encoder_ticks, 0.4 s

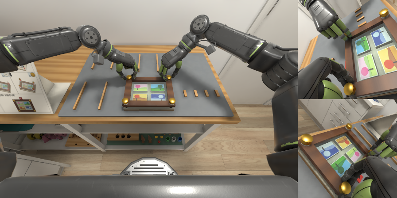R joints 90 32 -87 74 124 -79 -69, 504 -99 69, -1 -1 -100, -31 95 0, 23, tips 15 28 124, 24 66 125, 6 66 125, -10 40 66, -21 39 59. L joints 101 42 -102 94 114 -51 -28, 504 96 70, 0 0 -100, -30 95 0, 23, tips 15 -28 124, 24 -67 126, 6 -66 125, -10 -40 66, -21 -39 59. Torso joints 311. Base. Head 0 54. Camera 96 0 450, 59 0 -81, 0 -100 0
3074,2415,1059,2887,3455,1145,1263,23,15,28,124,24,66,125,6,66,125,-10,40,66,-21,39,59,3193,2523,887,3120,3345,1472,1731,23,15,-28,124,24,-67,126,6,-66,125,-10,-40,66,-21,-39,59,311,0,0,2048,2046,2662

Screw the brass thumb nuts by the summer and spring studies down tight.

3074,2415,1059,2887,3455,1145,1263,3,16,47,119,23,56,123,6,56,122,-10,40,63,-20,39,56,3193,2523,887,3120,3345,1472,1732,2,18,-53,115,22,-55,121,5,-54,120,-10,-40,62,-21,-39,57,311,0,0,2048,2048,2662
